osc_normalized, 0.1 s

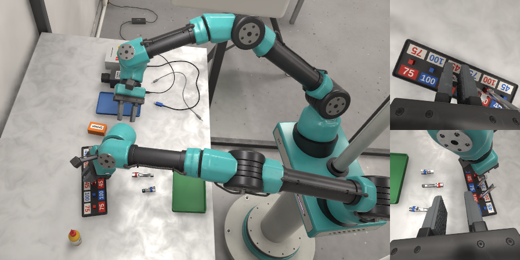R 784 -141 177, 17 82 -54, 97 -4 24, 30. L 910 8 70, 55 16 -82, 27 -96 0, 11. Camera 786 554 1092, -20 -56 -81, -98 15 13

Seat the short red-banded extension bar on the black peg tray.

[0.000, 0.000, 0.000, 0.000, 0.000, 0.000, 0.35, 0.000, 0.000, 0.000, -0.012, 0.008, -0.001, 0.99]
